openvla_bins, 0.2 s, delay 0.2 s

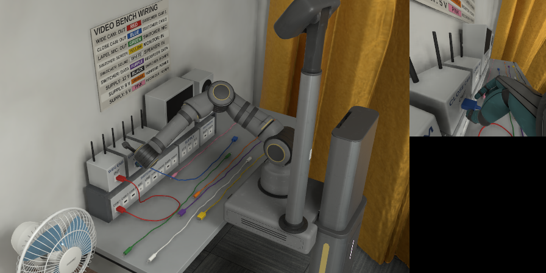R -225 92 1768, -51 45 73, 59 -43 68, 15, tips 12 21 104, 13 61 105, 6 37 55. Base. Camera 1174, 0 -85 -52

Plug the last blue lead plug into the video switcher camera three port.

140 121 130 131 124 118 56 128 128 128 128 128 128 128 128 129 128 128 128
